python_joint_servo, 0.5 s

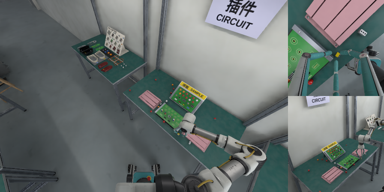R joints 73 71 -98 124 70 -72 -94, 441 -335 789, 0 0 -100, -87 49 0, 34, tips 0 -23 199, 20 12 200, -20 12 199. Torso joints 365. Base. Camera 74 -10 1881, 58 1 -81, 0 -100 -1
arm.servo_j([1.273, 1.246, -1.711, 2.166, 1.217, -1.265, -1.642])
arm.gripper.move(0.034)
arm.move_thumb(0.000, -0.023, 0.199)
arm.move_index(0.020, 0.012, 0.200)
arm.move_middle(-0.020, 0.012, 0.199)
torso.move(0.365)
base.move(0.000, 0.000, 0.000)

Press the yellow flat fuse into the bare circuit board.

arm.servo_j([1.241, 1.232, -1.723, 2.141, 1.184, -1.231, -1.641])
